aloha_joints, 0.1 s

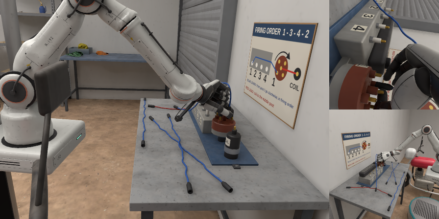R joints -11 32 106 -44 -49 -16, 779 264 131, 87 13 -48, -7 99 13, 11, tips 24 43 154, 25 90 157, 9 62 104, -14 57 92, -30 56 82. Torso joints 521. Base. Camera 582 -747 474, -7 94 -33, 99 9 4
[-0.187, 0.557, 1.850, -0.776, -0.855, -0.287, 0.08, 0.024, 0.043, 0.154, 0.025, 0.090, 0.157, 0.009, 0.062, 0.104, -0.014, 0.057, 0.092, -0.030, 0.056, 0.082, 0.521, 0.000, 0.000, 0.000]

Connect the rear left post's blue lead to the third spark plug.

[-0.191, 0.496, 1.910, -0.767, -0.859, -0.286, 0.10, 0.025, 0.041, 0.155, 0.025, 0.092, 0.157, 0.009, 0.062, 0.106, -0.014, 0.057, 0.094, -0.030, 0.056, 0.084, 0.521, 0.000, 0.000, 0.000]
